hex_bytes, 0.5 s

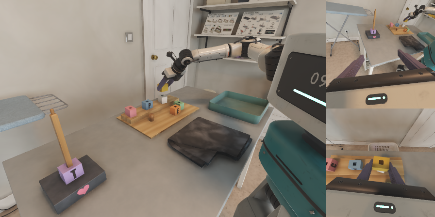R 4 311 936, -42 76 49, 75 0 66, 53. L -17 203 -67, -27 50 82, 81 -33 47, 128. Base. Camera 1254, 1 44 90, 100 -2 0

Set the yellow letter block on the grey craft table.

6F62BC67CAF67F9476B0E800800800800800800000800800800
